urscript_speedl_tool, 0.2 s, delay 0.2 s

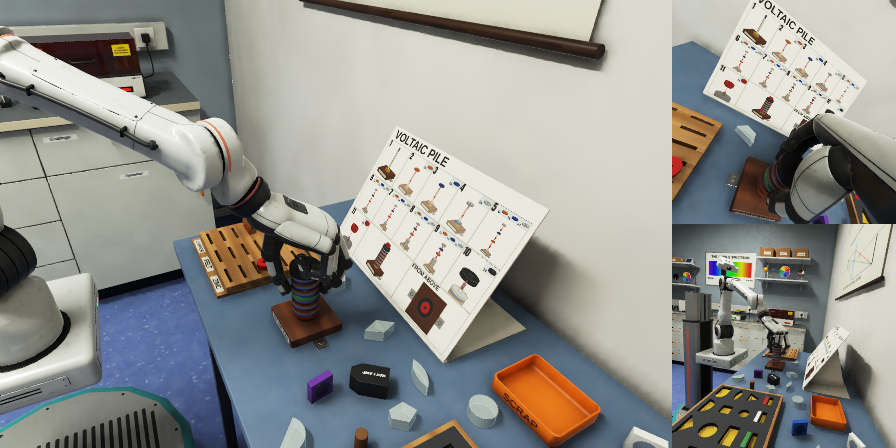R -44 480 596, 1 100 -1, 97 0 25, 46, tips 21 33 177, 34 101 178, 9 99 178, -14 57 94, -30 55 85. Camera 576, 1 52 86, 100 -2 0

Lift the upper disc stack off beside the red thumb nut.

speedl(in_tool([0.000, 0.000, 0.000, 0.00, 0.00, 0.00]), a=5)
rq_move(203)
set_thumb([0.005, 0.052, -0.007])
set_index([-0.004, -0.007, -0.009])
set_middle([0.000, -0.041, -0.009])
set_ring([0.000, 0.000, -0.013])
set_little([-0.002, 0.000, -0.015])
